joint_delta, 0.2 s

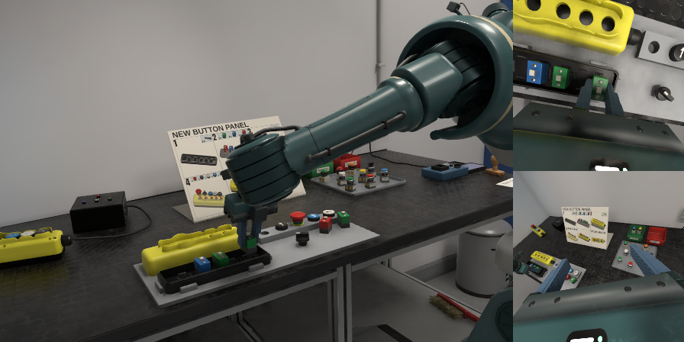R joints 23 72 13 137 -102 70 26, 428 -273 435, 82 35 -44, 39 -92 -1, 110. L joints 43 65 -61 107 -121 67 32, 463 327 68, 30 -4 -95, -15 -99 0, 23. Torso joints 439. Base. Camera -307 857 459, 78 -58 -24, -60 -79 -7

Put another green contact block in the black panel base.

L490493496485497486495489 B500500500
